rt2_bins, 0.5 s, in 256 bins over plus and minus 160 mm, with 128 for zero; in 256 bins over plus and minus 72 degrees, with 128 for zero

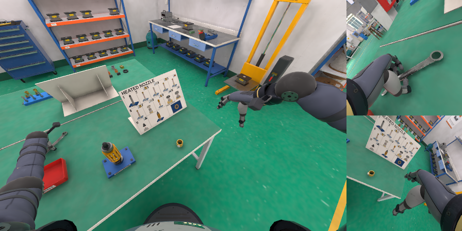R 468 -235 313, 0 0 -100, 86 50 0, 96, tips 15 -12 123, 21 106 124, 4 106 125, -13 107 122, -28 104 102. L 475 749 2, 2 8 -100, -26 -96 -8, 17, tips 17 -24 107, 17 -70 107, 6 -44 75, -10 -40 66, -21 -39 60. Base. Head 0 48. Camera 129 0 685, 67 0 -74, 0 -100 0

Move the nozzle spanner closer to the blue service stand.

0 128 128 128 128 128 128 0 128 128 128 128 128 128 128 128 128 128 128 128 128 128 128 128 128 123 128 128 128 212 128 126 128 128 129 128 128 128 128 128 128 128 128 128 128 128 128 128 128 128
